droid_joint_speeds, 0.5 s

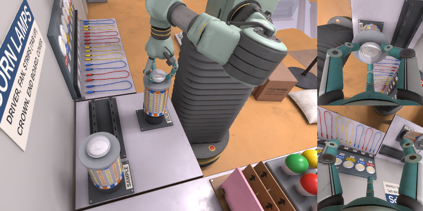R joints 128 4 -102 54 -103 133 92, 522 -22 1239, 0 0 -100, 0 100 0, 142, tips 0 -82 147, 71 41 147, -71 41 147. L joints 118 62 -106 126 -110 110 72, 376 297 1021, -1 1 -100, 70 71 0, 57, tips 0 36 146, 32 -18 146, -32 -18 146. Torso joints 342. Base. Camera 450 822 1449, -11 -66 -75, -99 9 7

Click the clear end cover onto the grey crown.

[0.00, 0.00, 0.00, 0.00, 0.00, 0.00, 0.00, 0.00, 0.000, 0.000, 0.000, 0.000, 0.000, 0.000, 0.000, 0.000, 0.000, 0.11, 0.00, 0.05, -0.04, 0.06, 0.10, -0.08, 0.56, 0.000, 0.006, 0.000, 0.002, -0.001, 0.000, 0.000, 0.000, 0.000, 0.000, 0.000, 0.000, 0.000]
